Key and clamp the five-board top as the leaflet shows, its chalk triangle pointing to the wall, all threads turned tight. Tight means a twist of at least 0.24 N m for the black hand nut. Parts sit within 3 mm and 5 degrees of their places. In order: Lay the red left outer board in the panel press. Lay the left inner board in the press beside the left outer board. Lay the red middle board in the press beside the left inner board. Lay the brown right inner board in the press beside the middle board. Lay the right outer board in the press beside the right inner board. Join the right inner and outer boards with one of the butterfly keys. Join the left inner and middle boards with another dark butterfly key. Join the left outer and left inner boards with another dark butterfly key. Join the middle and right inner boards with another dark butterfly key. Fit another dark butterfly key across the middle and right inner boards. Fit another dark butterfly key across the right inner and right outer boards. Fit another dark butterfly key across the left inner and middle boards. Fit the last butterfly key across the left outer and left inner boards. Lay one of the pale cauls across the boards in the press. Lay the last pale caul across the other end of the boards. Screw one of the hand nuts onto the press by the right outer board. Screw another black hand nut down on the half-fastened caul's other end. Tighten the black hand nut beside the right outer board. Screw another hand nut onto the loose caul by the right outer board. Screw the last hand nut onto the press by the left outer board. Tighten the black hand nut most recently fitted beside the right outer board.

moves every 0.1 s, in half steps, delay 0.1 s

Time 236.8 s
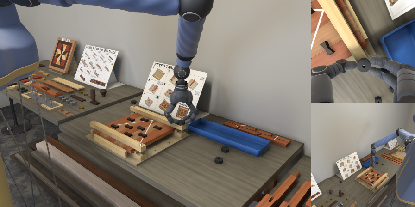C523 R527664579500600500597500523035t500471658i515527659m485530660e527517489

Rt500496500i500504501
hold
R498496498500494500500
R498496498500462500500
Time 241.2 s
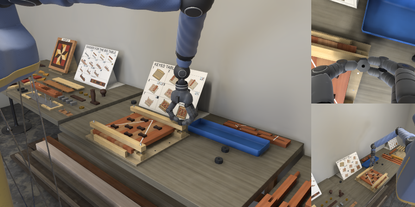C523 R528664579501600500575499433024t500475657i515521660m485523660e528513492

R496496500500592500500
R498496502500592500500
R498496502502592500500
R498496500502592500500
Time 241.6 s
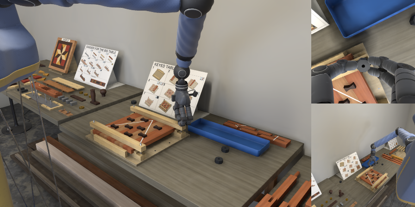C523 R528664579501600499514499401024t500475657i515521660m485523660e528514492

R498496500502592500500
R498496500502592500500e500500500
R498496500502592500500
R498496500502592500500
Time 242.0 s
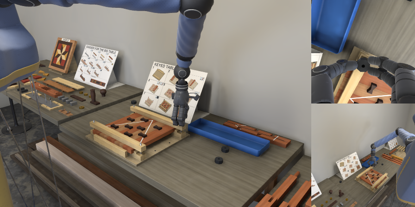C523 R528664579501600499447500415024t500475657i515521660m485523660e528515491

R498496500502592500500
R498496500500592498500
R498496500500592498500
R498496498502590498500e500500502
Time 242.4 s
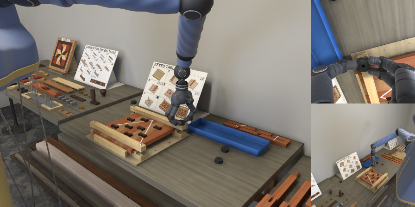C523 R528664579500600499405500469024t500475657i515521660m485522660e527515491

R498496498502592498500
R498496498500592498500
R498496498500592500500
R498496498500590500500
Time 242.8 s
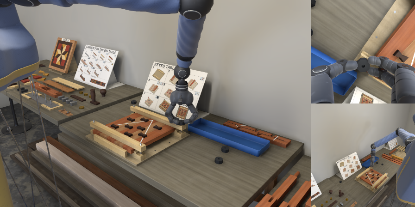C523 R528664578500600499408500539024t500475657i515521660m485522660e527515491

R498496498500590498500
R496496498500590498500e500502502
R496496498500590498500
R496496498498590498500
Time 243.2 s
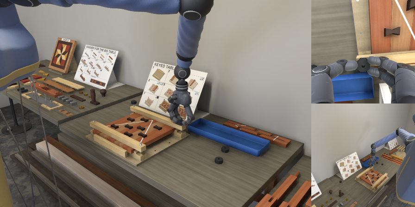C523 R528664579500600500454500589024t500475657i515521660m485522660e527516490

R496496498498590500500
R496496498500592500500
R496496498500590500500e500502504
R496496498498590500500
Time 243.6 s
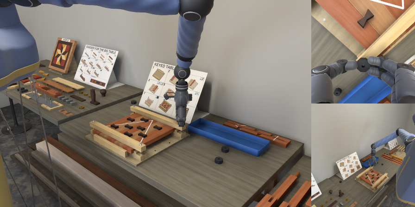C523 R528664579500600500523500597024t500475657i515521660m485523660e527516490

R494496498498590500500
R494496498498590500500
R494496498498590500500t500510496i500489495m500488495
R494496498500590500500t500503498i500496498m500496498e502498508
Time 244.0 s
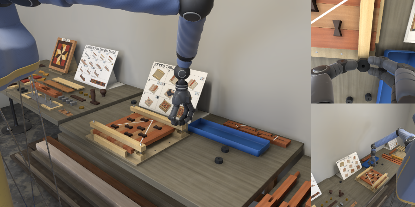C523 R528664579500600500581500559024t500475657i515521660m485523660e527517489

R494496500500582500500t500499500i500501500m500501500
R494496500500556502500t500498500i500502500m500502500
R496496498500518502500t500496500i500503500m500503500
Rt500495501i500504500m500504500
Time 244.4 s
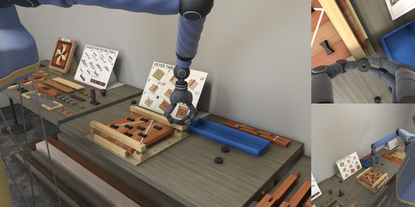C523 R527664579500600500597500523029t500473657i515523660m485525660e527516490

Rt500494501i500510500m500507500
Ri500511500
Ri500507500m500504500
Ri500501500
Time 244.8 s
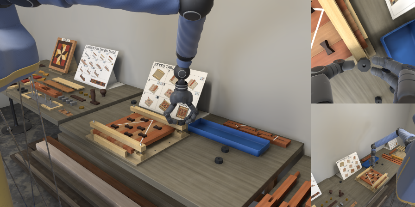C523 R527664579500600500597500523043t500467658i515533660m485532661e527516490

R496496500500488500500
R498496500500454498500
R498496498500422498500
R498496498500410500500
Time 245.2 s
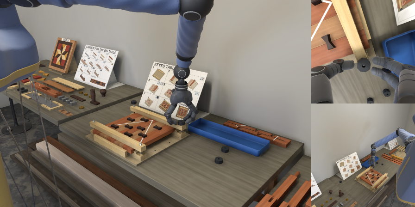C523 R527664579500600500584500554043t500467658i515532660m485532661e527516490

R498496498500410500500
R498496496500410500500
R498496496500408500500
R500496498500408500500
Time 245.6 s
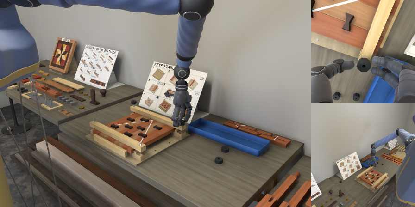C523 R527664578500600500529500596043t500467658i515532660m485532661e527516490

R500496500500410498500
R498498500500410498500
R498498498500412500500e502496512
R500496498500410500500
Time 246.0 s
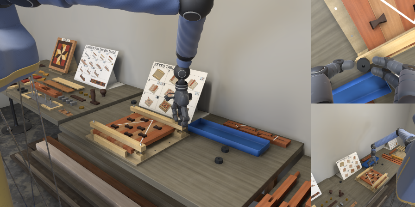C523 R528664578500600499461501592043t500467658i515532660m485532661e527515490

R500494500500408500500
R498498496498408500500
R500498498500412498500
R500496500500410500500
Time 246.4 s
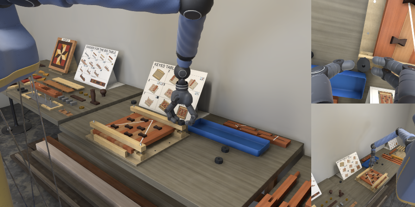C523 R528664578500600499410501544043t500467658i515532660m485532661e527515491

R498496500500408500500
R498496500500410500500
R498496500500412500500
R498496502500410500500
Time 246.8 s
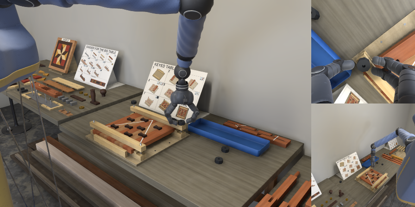C523 R528664579500600499403500476043t500467658i515532660m485532661e527515491

R498496502500410498500e502494508
R498496500502410498500
R498496502500410500500
R496498500500410500500
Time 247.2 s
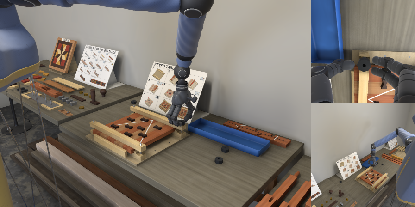C523 R528664579501600499450500414043t500467658i515532660m485532661e528514492

R496498500500410500500
R496496498500410500500
R496496500500412500500
R496496500500410500500
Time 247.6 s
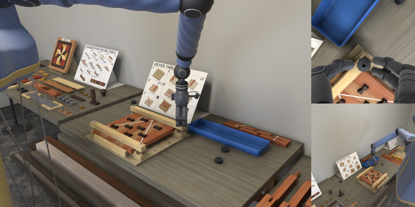C523 R528664579501600500509500400043t500467658i515532660m485532661e528514491

R496496500500410500500
R496496500500410500500e500498504
R496496500500412500500t500507500i500494500m500494499
R496498498500410500500t500509500i500491500m500491499
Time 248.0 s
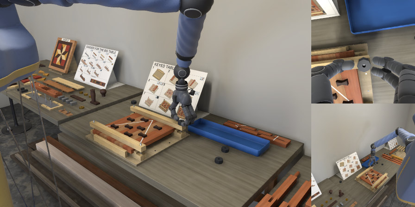C523 R528664580500600500571500430041t500468658i515531660m485531660e528514492

R496498498500422500500t500506498i500496498m500495498
R498496498502456500500t500502500i500497500m500497500
Rt500497500i500495500m500500501
R498496498500500500500t500496501i500496501m500501501
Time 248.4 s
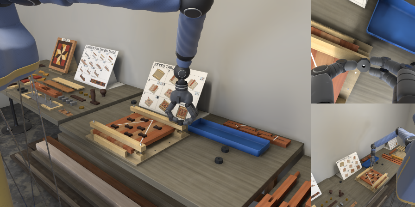C523 R528664579500600500592500461030t500473658i515523660m485526660e528514491

Ri500495500
Rt500506498i500497498m500495498
Rt500515494i500492495m500488495
R496496500500504500500t500520491i500487493m500483493
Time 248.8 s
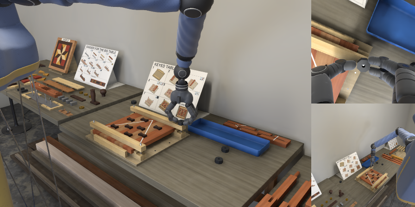C523 R528664579500600500592500460025t500475657i515521659m485524659e528514491

R496496500500536500500t500514494i500489495m500487495e502496510
R496496500500572500500t500511495i500490496m500488495
R498496500500588500500t500513494i500489495m500486494
R498498498500590500500t500514493i500487494m500484493
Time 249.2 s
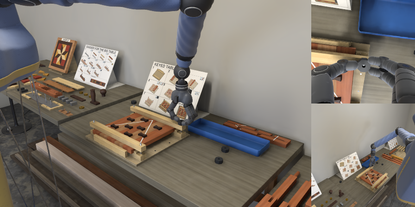C523 R528664579501600500565499424024t500476658i515521659m485525660e528513492

R498498498500592500500t500516491i500485492m500483492
R498498498502592500500
R498498498502592500500i500485493
R498496498502590500500
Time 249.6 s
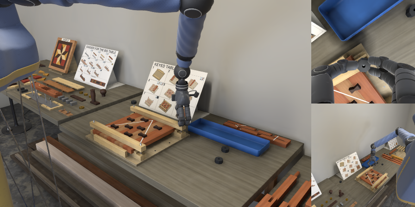C523 R528664579501600500499500400024t500476657i515521659m485525660e528514492

R496496500502590500500
R496498500500592500500
R496498500500592500500e500502504
R496498500502590498500
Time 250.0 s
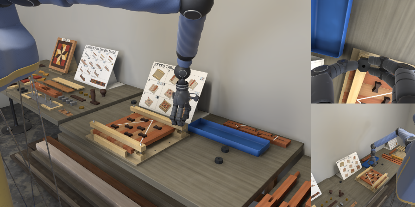C523 R529664579500600499435499424024t500476657i515521660m485525660e527515491

R496498500502590498500
R496498498502592500500
R496498500502590500500
R496498500500592498500e502498508
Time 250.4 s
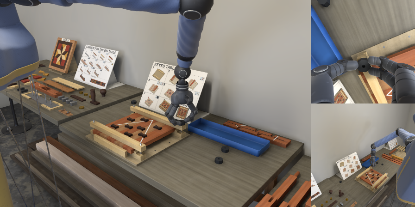C523 R528664578500600499401500485024t500476657i515521659m485524660e527515490

R496498500500590498500
R496498500500594498500
R496498500500594498500
R496498500500590498500
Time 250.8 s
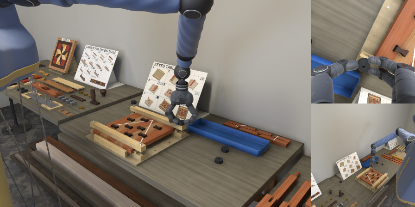C523 R528664578500600499415501552024t500476658i515520659m485524660e527515491

R496498500500590500500
R498498500500592500500
R498498500500592498500
R498498500498590498500
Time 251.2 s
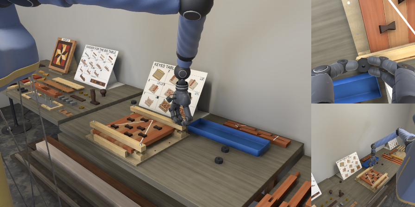C523 R528664578500600500469500595024t500476657i515520659m485524660e527516490

R498498500498590500500
R498498500500592500500e500502504
R498498500500590498500
R498498500498590498500
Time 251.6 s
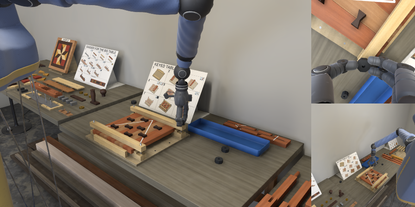C523 R527664579500600500538500593024t500476658i515520660m485524660e527516490

R498498500498592500500
R498498500500590502500t500513494i500489495m500486494
R498498500500590500500t500505498i500495498m500495498e500502504
R498498500498586500500t500499500i500501500m500501500
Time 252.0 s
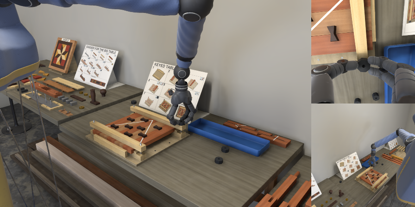C523 R527664579500600500589500546024t500476658i515520660m485524660e527516490

R496498500498556502500t500498500i500502500m500502500
Rt500497500i500504500m500503500
R498498498500502500500t500496500i500504500m500504500
Rt500493500i500510500m500507500
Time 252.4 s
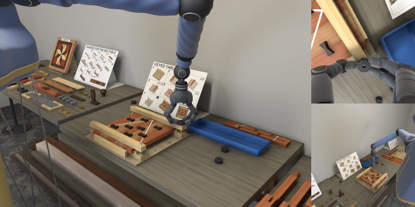C523 R527664579500600500598501522030t500473658i515524660m485528660e527517490

Ri500508500m500505500
Rt500496501m500502500
hold
R498496498500490500500
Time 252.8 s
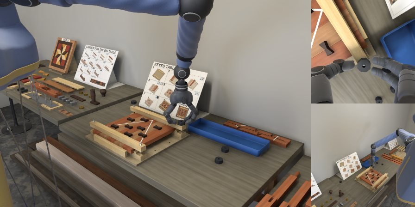C523 R527664579500600500597500522042t500467658i515531660m485532660e527517490

R498496498500456500500
R498496498500424498500
R496496498500410498500
R496496496500408500500
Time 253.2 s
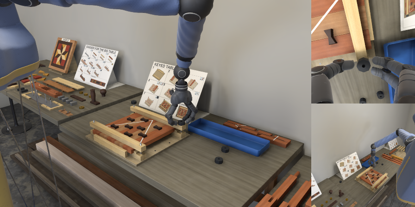C523 R527664579500600499569500573042t500467659i515532660m485532660e527517490

R498496496500406500500e502496506
R500496498500406500500
R500494500500406500500
R498496496500408500500
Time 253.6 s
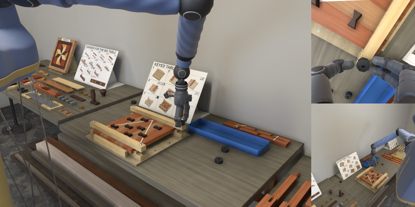C523 R528664579500600499512501599042t500467659i515532660m485532660e527516490

R498498496500408500500
R500498498500406500500
R500496500500408500500
R500496500500408500500e502496512
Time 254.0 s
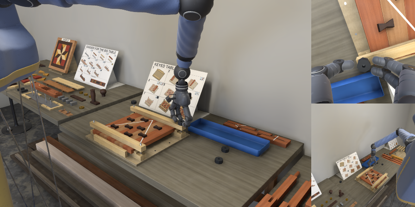C523 R528664578500600499444501583042t500467659i515532660m485532660e527516490

R500496500500408498500
R500496500500410498500
R498498498500408500500
R498496500500408500500
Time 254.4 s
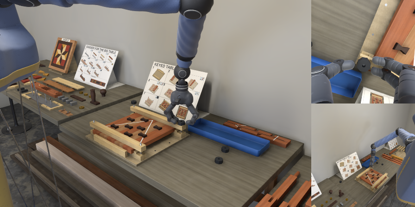C523 R528664578500600499403501524042t500467659i515532660m485532660e527515491

R498496500500408500500
R498496500500408500500
R498496502500408498500
R498496502500408498500t500501500i500495500m500495500
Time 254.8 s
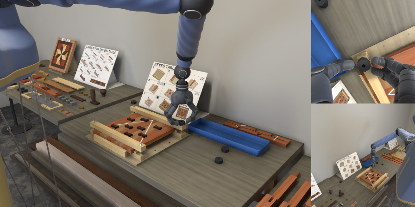C523 R528664579501600499411501455042t500467659i515532660m485532660e527515491

R498498500500408500500t500508500i500488500m500488500
R498498500500418500500e502494510
R498496500500452500500t500510500i500495500m500495500
Rt500502500m500500499
